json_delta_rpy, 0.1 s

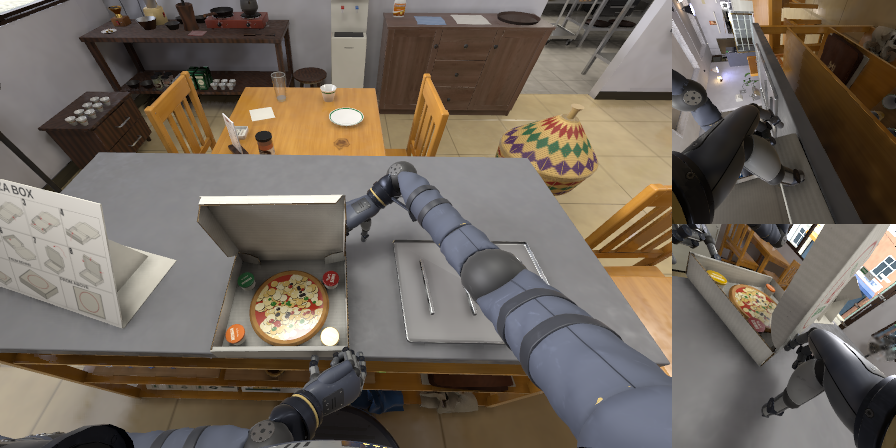R 555 -6 49, -11 23 -97, -44 86 26, 66, tips 15 -12 123, 16 95 126, 6 44 74, -10 40 66, -21 39 59. L 273 4 32, 78 7 -63, -9 100 0, 53, tips 17 0 124, 15 -92 125, 6 -43 74, -10 -40 66, -21 -39 59. Base. Camera 127 3 639, 64 2 -77, 4 -100 0

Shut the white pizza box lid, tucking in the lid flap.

{"right": {"position": {"x": 2.1, "y": -5.7, "z": -0.8}, "grip": 0.72}, "left": {"position": {"x": 2.2, "y": -6.2, "z": 0.0}, "grip": 0.39}}
